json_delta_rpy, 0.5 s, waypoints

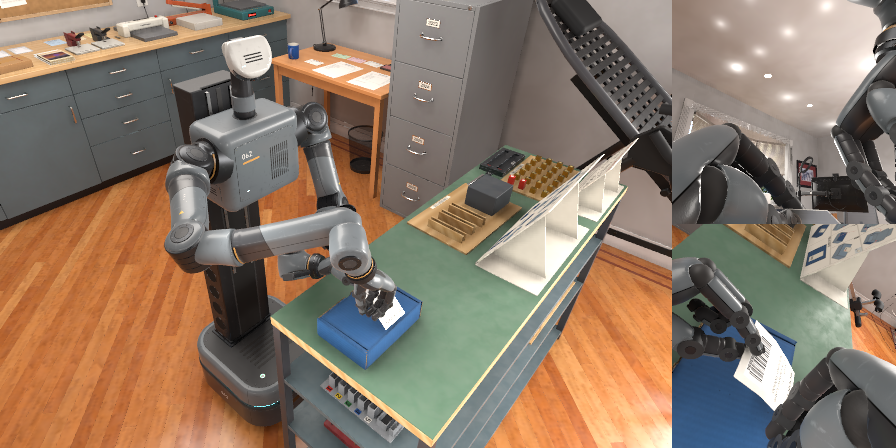R 640 -167 1010, -5 -19 -98, 27 94 -20, 0, tips 17 41 123, 24 52 124, 6 50 124, -13 52 121. L 587 -90 998, 95 4 -31, -23 -58 -78, 0, tips 17 -41 123, 24 -51 124, 6 -44 66, -13 -42 58. Base. Camera 1074 -770 1786, -53 61 -59, 75 67 1

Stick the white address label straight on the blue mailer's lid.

{"right": {"position": {"x": -3.4, "y": 56.3, "z": -39.3}, "grip": 0.01, "thumb": {"thumb_x": 0.7, "thumb_y": 2.1, "thumb_z": -0.6}, "index": {"index_x": -0.1, "index_y": -2.1, "index_z": 0.0}, "middle": {"middle_x": 0.0, "middle_y": 0.0, "middle_z": 0.2}, "ring": {"ring_x": -0.5, "ring_y": 0.4, "ring_z": 0.0}}, "left": {"position": {"x": -21.3, "y": 0.2, "z": -29.5}, "rotation": {"roll": 0.7, "pitch": 0.2, "yaw": 0.0}, "thumb": {"thumb_x": 2.5, "thumb_y": -4.0, "thumb_z": -1.1}, "index": {"index_x": -0.1, "index_y": 4.8, "index_z": -1.9}, "middle": {"middle_x": 0.0, "middle_y": -0.8, "middle_z": -0.8}, "ring": {"ring_x": 0.0, "ring_y": 0.0, "ring_z": 1.0}}}
